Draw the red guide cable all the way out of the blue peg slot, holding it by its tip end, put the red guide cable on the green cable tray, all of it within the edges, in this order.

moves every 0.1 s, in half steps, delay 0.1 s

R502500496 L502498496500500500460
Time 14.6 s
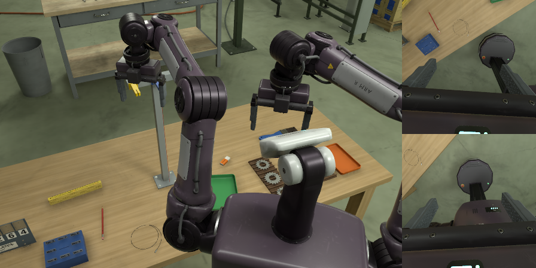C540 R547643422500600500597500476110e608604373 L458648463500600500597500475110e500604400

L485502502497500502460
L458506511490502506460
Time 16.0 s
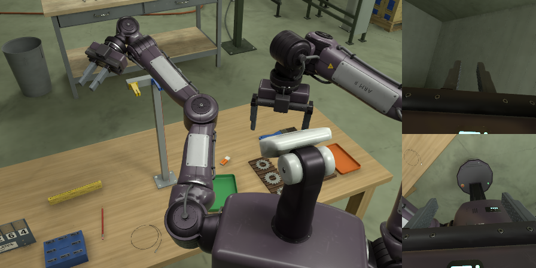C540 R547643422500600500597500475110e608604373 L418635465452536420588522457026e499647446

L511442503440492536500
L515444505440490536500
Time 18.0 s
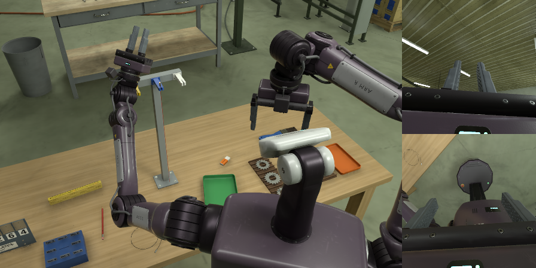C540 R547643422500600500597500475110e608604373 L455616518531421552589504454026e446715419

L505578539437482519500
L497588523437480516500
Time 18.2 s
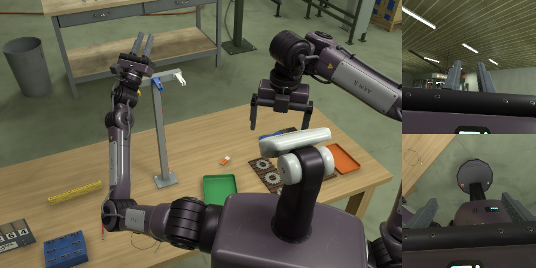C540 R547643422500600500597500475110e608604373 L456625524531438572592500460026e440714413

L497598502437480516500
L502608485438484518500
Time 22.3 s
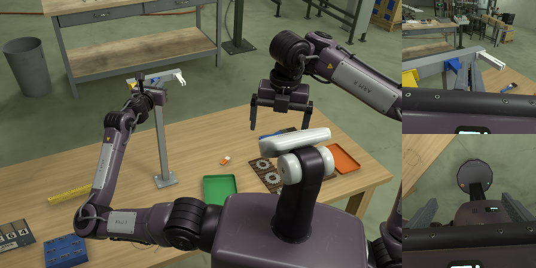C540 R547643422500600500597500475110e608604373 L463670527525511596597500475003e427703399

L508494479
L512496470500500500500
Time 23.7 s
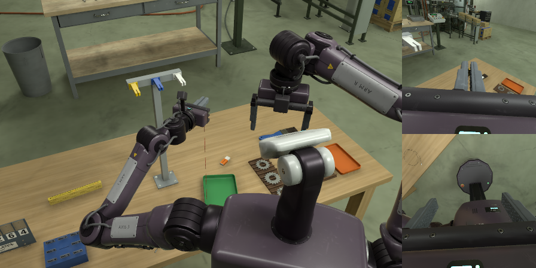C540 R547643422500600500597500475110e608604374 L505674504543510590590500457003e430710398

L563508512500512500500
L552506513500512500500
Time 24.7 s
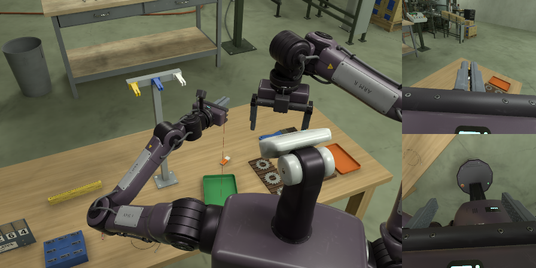C540 R547643422500600500597500475110e608604373 L521677508554510583584500445003e433708408

hold
hold
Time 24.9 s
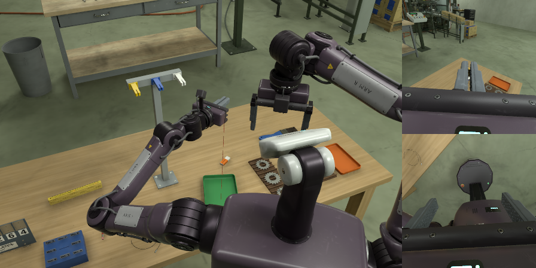C540 R547643422500600500597500475110e608604373 L521677508554510583584500445003e433708408

hold
hold
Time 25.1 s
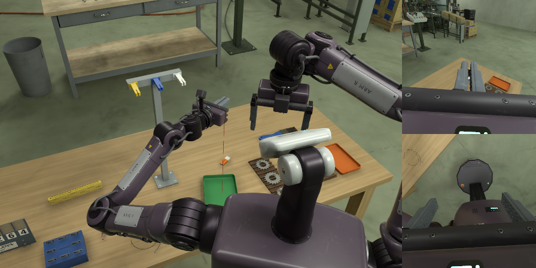C540 R547643422500600500597500475110e608604373 L521677508554510583584500445003e433708408

hold
hold
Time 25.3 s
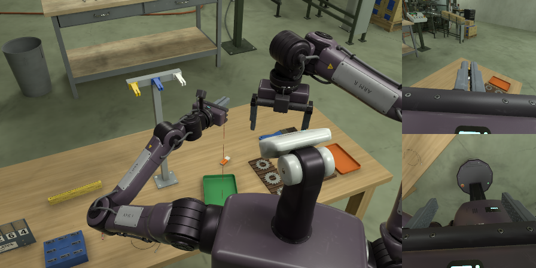C540 R547643422500600500597500475110e608604373 L521677508554510583584500445003e433708408

hold
L504502491
L505506485500502500500
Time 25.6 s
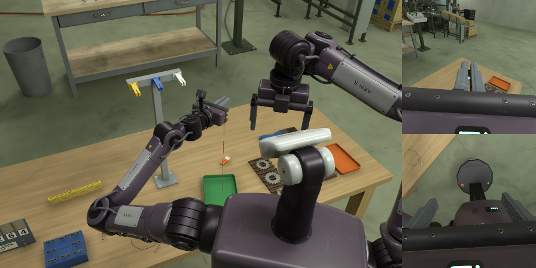C540 R547643422500600500597500475110e608604373 L521677508554510583584500445003e433708408

L509510483500504500500
L510512482498506501500
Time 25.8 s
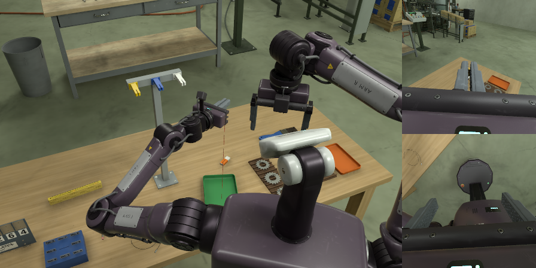C540 R547643422500600500597500475110e608604373 L521678507555510583583500445003e432708407

L515516486498508501500
L516520495500508500500
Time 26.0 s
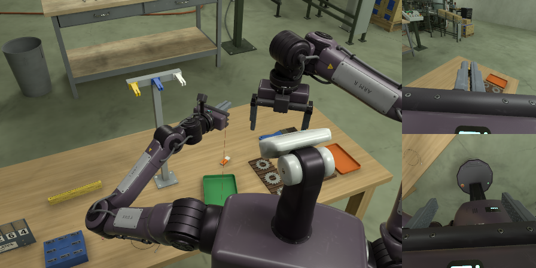C540 R547643422500600500597500475110e608604373 L522680505557511581582500443003e432708406

L518520510500510500500
L517518525498512501500
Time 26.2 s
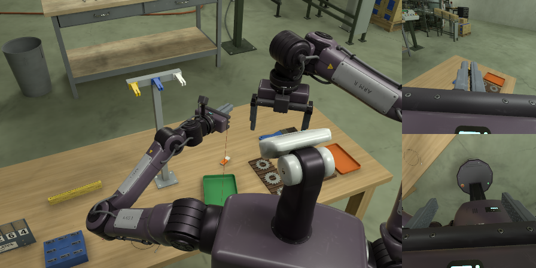C540 R547643422500600500597500475110e608604373 L524682505560511579580500440003e432710405

L516520535498512501500
L514522543501514502500
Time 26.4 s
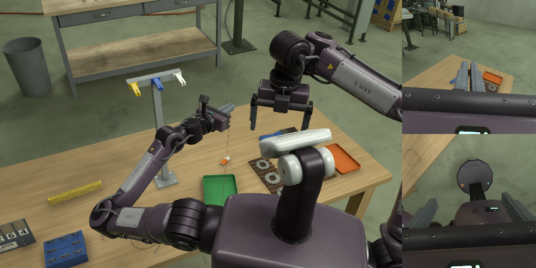C540 R547643422500600500597500475110e608604374 L526685509563512576577500436003e434710407

L515526545501514502500
L517532544500514500500
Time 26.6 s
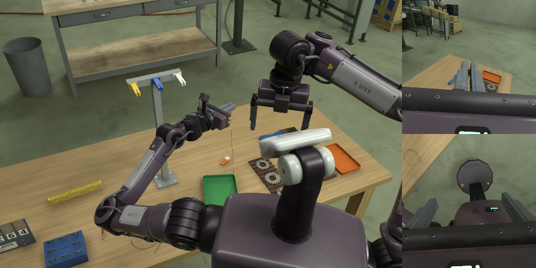C540 R547643422500600500597500475110e608604374 L527687515568512573573500432003e436711411

L517542536500514500500
L516550528500514500500
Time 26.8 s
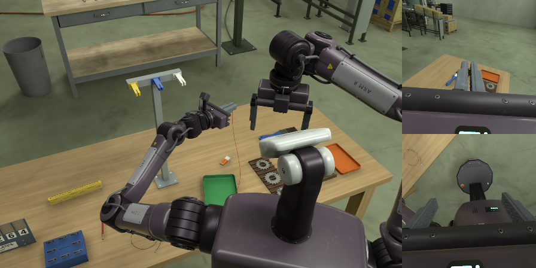C540 R547643422500600500597500475110e608604373 L529692520571512569569500428003e440713414

L516558519500514500500
L512564512500514500500
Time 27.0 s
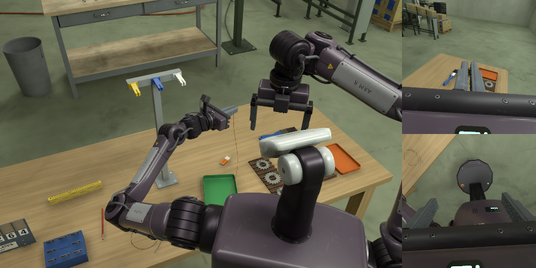C540 R547643422500600500597500475110e608604373 L531698523575512565565500424003e442714416

L509568507500512500500
L505572501498512501500
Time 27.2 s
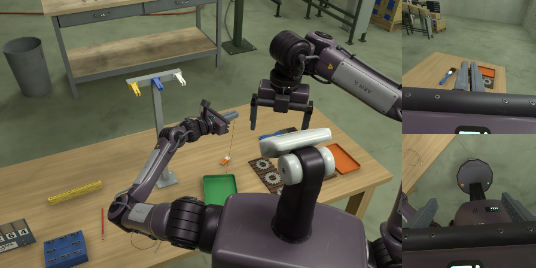C540 R547643422500600500597500475110e608604373 L532705524578512561561500421003e444716417

L500574500499512503500
L495574499498512504500
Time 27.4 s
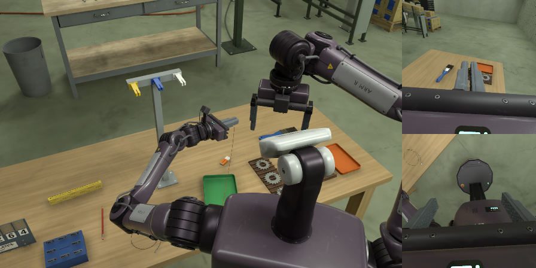C540 R547643422500600500597500475110e608604373 L532714525581513557557500418003e445717416

L492576495496512505500
L490576492495510508500
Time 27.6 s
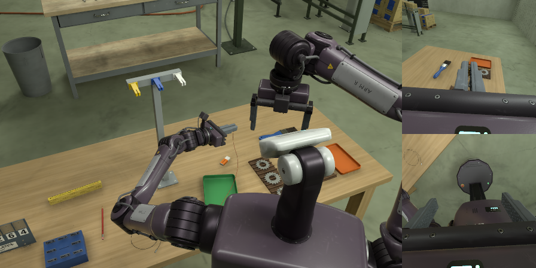C540 R547643422500600500597500475110e608604373 L531722525584515553554500416003e446718417

L493580488494508510500
L495582484494506513500
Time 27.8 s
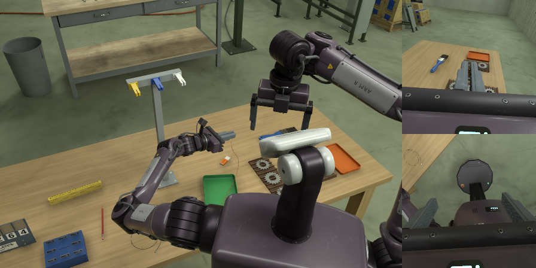C540 R547643422500600500597500475110e608604373 L530731524585518550550500414003e446718417

L501582478491504517500
L506584475489504521500
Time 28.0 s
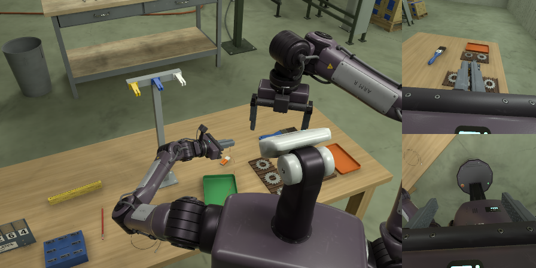C540 R547643422500600500597500475110e608604373 L530741523585524547549500413003e447718417

L511586472486502524500e505496509
L515586470486500527500
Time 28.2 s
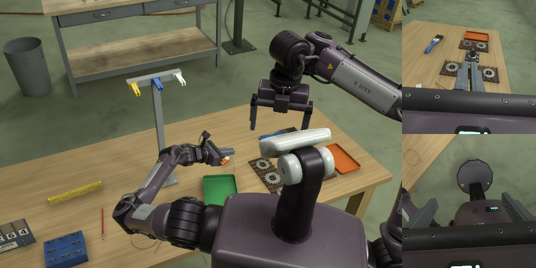C540 R547643422500600500597500476110e608604373 L531750520583533545547500412003e447719417

L516582468486500527500
L516578468486500527500
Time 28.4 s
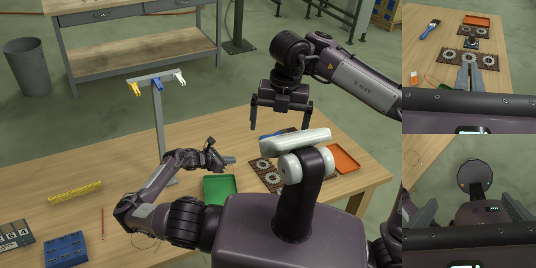C540 R547643422500600500597500475110e608604373 L532760517579544543547500412003e447718418

L516572472486500527500
L515568475486500527500
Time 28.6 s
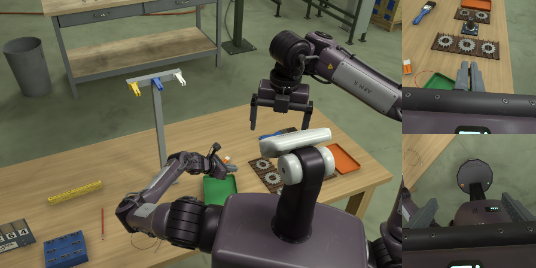C540 R547643422500600500597500475110e608604373 L534769514574554540547500412003e449719418

L510562478486500527500
L507554480487500526500
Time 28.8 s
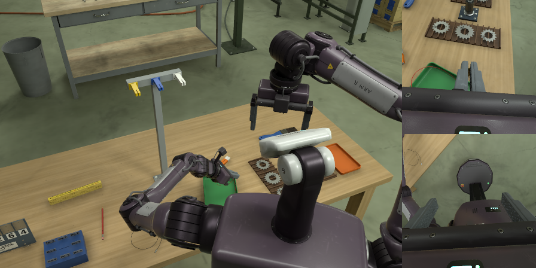C540 R547643422500600500597500475110e608604373 L535777511568563536547500412003e451720420

L504550484486500524500
L503546489486500524500
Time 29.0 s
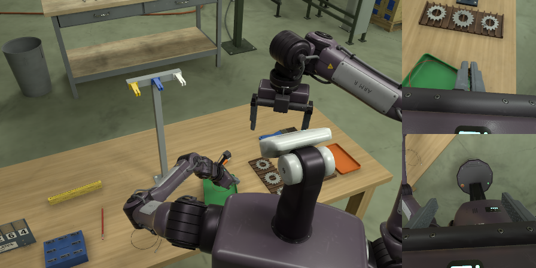C540 R547643422500600500597500475110e608604373 L536783510562571533547500412003e454720422

L499540494487500526500
L496536498487500526500
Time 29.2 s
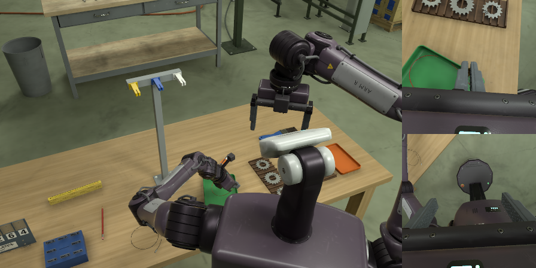C540 R547643422500600500597500475110e608604373 L536788509555578529547500412003e457720425

L494534501487498526500
L491532505486498524500
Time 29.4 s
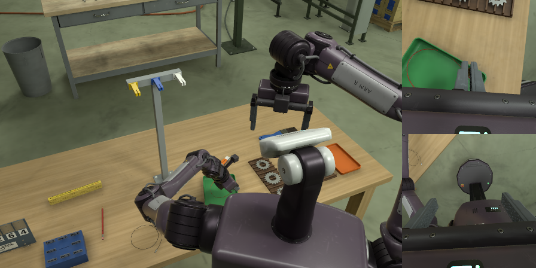C540 R547643422500600500597500475110e608604373 L535792509547584525547500412003e462719428

L491532505486500524500
L490534503486500524500
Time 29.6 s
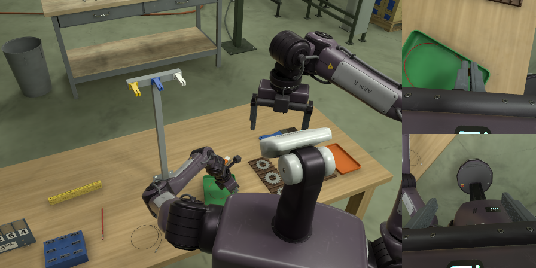C540 R547643422500600500597500475110e608604373 L534796510539590521548500412003e467718432

L491536501490500522500
L492538498491500519500
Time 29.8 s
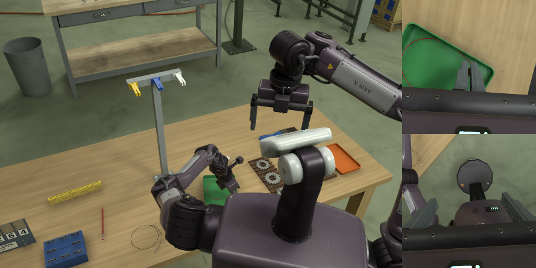C540 R547643422500600500597500475110e608604373 L533800511531594516548499412003e473716436

L492536495491500517500
L492532495494500513500
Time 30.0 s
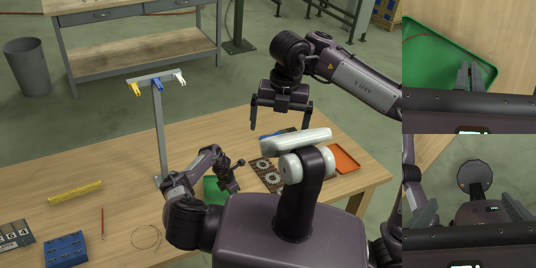C540 R547643422500600500597500475110e608604373 L532805511525596513547499412003e480715438

L494524494496500509500
L497514495497500506500
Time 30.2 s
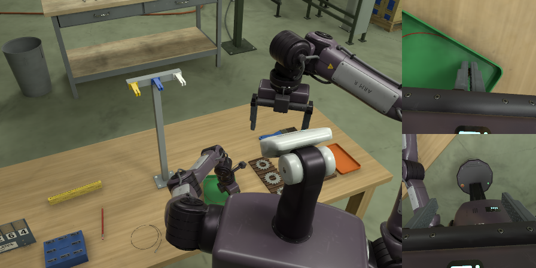C540 R547643422500600500597500475110e608604373 L531809510520597510547499412003e485714440

L500504496
hold
